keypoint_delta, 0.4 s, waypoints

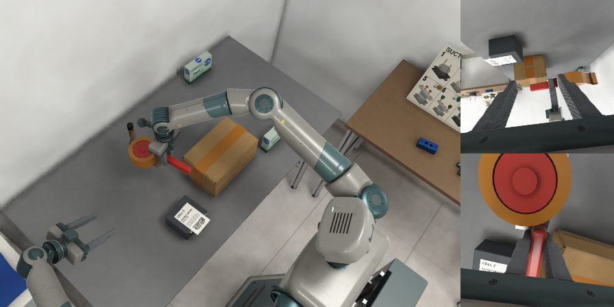R -124 1392 796, 0 100 0, 50 0 86, 22. L -304 1325 503, 54 53 65, -77 0 64, 74. Base. Camera 1574, 7 86 51, 100 -8 0

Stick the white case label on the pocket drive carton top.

R501498500507500519485501481 L500500500 B559523499
